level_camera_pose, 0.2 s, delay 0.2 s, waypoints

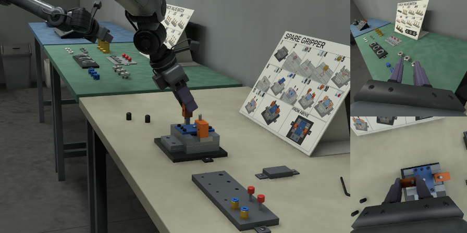R 40 345 1292, 47 86 17, 34 0 -94, 38. L -266 264 1989, 30 38 87, 85 32 -43, 29. Base. Camera 455, 0 28 96, 100 -2 0
R510586573547586517534500406038 L433566747530538587585532457029 B500500500

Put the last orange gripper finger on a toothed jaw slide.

R510588573547587516534499406028
